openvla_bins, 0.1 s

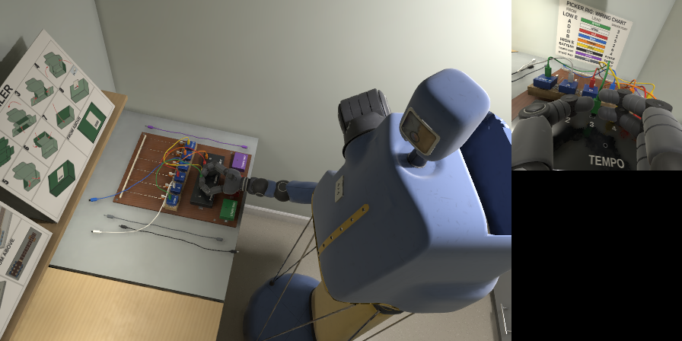R -233 23 1732, -98 -18 13, 22 -90 37, 6, tips 0 -16 158, 15 12 160, -15 13 160. Base. Camera 1557, 12 -54 -83

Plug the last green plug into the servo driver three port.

127 129 129 128 128 127 0 128 128 128 128 128 128 128 128 128 128 128 128
